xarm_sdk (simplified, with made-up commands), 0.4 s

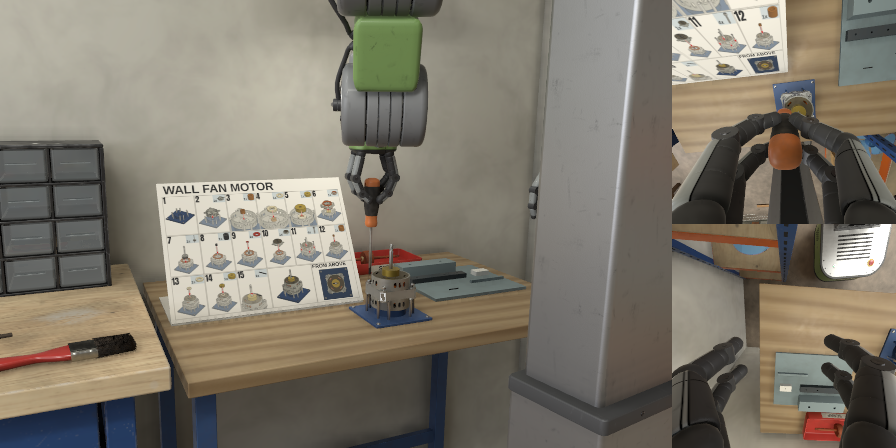R 380 -508 208, 0 1 -100, 5 100 1, 90, tips 18 -53 146, 18 53 147, -18 53 147, -18 -53 147. L 537 -113 249, -1 0 -100, -28 -96 0, 7, tips 18 13 146, 18 -11 146, -18 -10 146, -18 12 146. Base. Camera -458 600 423, 83 -52 -19, -53 -85 1
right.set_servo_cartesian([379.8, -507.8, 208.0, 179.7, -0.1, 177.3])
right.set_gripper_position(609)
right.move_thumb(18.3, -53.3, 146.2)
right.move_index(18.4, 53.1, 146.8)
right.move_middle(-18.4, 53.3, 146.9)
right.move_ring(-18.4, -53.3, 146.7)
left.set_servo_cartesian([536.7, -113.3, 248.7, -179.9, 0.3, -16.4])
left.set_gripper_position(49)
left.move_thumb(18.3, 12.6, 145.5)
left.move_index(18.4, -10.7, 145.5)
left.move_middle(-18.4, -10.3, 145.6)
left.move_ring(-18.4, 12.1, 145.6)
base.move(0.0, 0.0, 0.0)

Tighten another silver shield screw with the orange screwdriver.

right.set_servo_cartesian([380.0, -507.8, 207.9, 179.7, -0.1, 177.3])
right.set_gripper_position(615)
right.move_thumb(18.8, -53.0, 146.2)
right.move_index(18.4, 53.3, 146.7)
right.move_middle(-18.4, 54.2, 146.7)
right.move_ring(-18.4, -53.5, 146.5)
left.set_servo_cartesian([534.8, -112.2, 263.0, -179.9, 0.3, 31.8])
left.set_gripper_position(0)
left.move_thumb(17.6, 2.6, 141.2)
left.move_index(21.4, 7.0, 136.7)
left.move_middle(-15.4, 6.7, 137.9)
left.move_ring(-15.4, -8.8, 134.7)
base.move(-0.2, 0.1, 0.0)
